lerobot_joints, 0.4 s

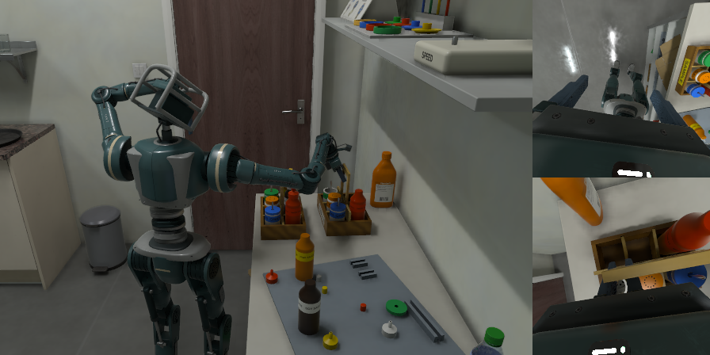R joints 52 64 -35 74 43 -95 68, 497 -615 189, 14 -44 -89, -95 -30 0, 16. L joints 135 36 -96 108 131 -98 74, 334 114 415, 0 0 -100, 0 -100 0, 110. Torso joints 497. Base. Camera -1291 -737 982, 88 24 -41, 26 -97 -1
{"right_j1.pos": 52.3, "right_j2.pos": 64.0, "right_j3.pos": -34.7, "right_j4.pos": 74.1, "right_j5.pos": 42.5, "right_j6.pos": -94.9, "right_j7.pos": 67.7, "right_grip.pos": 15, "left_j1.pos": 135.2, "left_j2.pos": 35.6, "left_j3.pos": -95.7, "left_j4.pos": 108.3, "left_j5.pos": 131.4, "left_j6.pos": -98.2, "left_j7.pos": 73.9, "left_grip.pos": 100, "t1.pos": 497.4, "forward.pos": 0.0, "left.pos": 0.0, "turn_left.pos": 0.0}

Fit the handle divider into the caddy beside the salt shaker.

{"right_j1.pos": 48.1, "right_j2.pos": 63.4, "right_j3.pos": -34.8, "right_j4.pos": 73.3, "right_j5.pos": 42.2, "right_j6.pos": -90.8, "right_j7.pos": 69.4, "right_grip.pos": 0, "left_j1.pos": 135.2, "left_j2.pos": 35.6, "left_j3.pos": -95.7, "left_j4.pos": 108.3, "left_j5.pos": 131.4, "left_j6.pos": -98.2, "left_j7.pos": 73.9, "left_grip.pos": 100, "t1.pos": 497.5, "forward.pos": 0.0, "left.pos": 0.0, "turn_left.pos": 0.0}
